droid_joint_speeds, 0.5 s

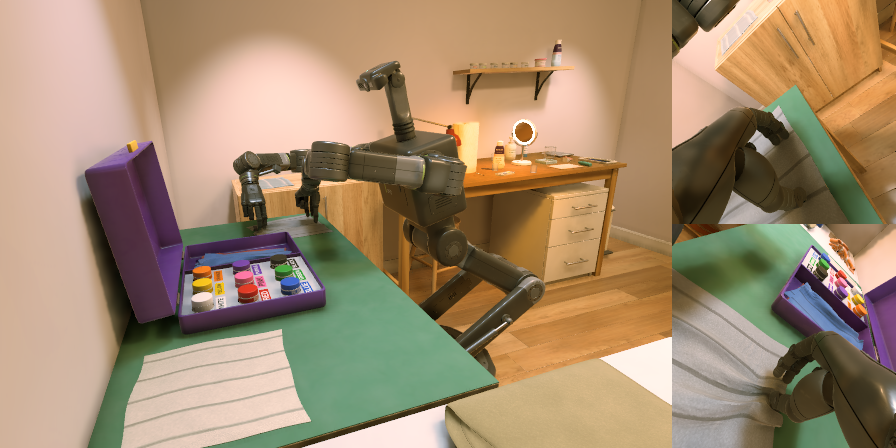R joints 97 47 -77 89 115 -72 -52, 544 -156 34, 0 4 -100, 0 100 4, 16, tips 15 31 125, 24 62 125, 6 62 125, -10 40 64, -21 40 58. L joints 117 2 -100 104 90 -41 15, 353 -191 29, 0 -2 -100, 0 100 -2, 64, tips 15 -7 124, 23 -86 125, 6 -86 125, -9 -40 66, -21 -39 59. Torso joints 133. Base. Camera 685 1145 440, -28 -91 -31, -95 31 -4

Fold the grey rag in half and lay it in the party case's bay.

[0.00, 0.02, 0.01, 0.00, 0.01, -0.02, -0.02, 0.54, 0.000, -0.033, 0.000, 0.000, 0.034, -0.002, 0.000, 0.033, 0.000, 0.000, 0.000, 0.003, -0.001, 0.000, 0.003, -0.01, -0.01, 0.00, -0.02, 0.00, 0.00, 0.00, 0.33, 0.000, 0.000, 0.000, 0.000, 0.000, 0.000, 0.000, 0.000, 0.000, 0.000, 0.000, 0.000, 0.000, 0.000, 0.000, 0.000, 0.000, 0.000, 0.000]
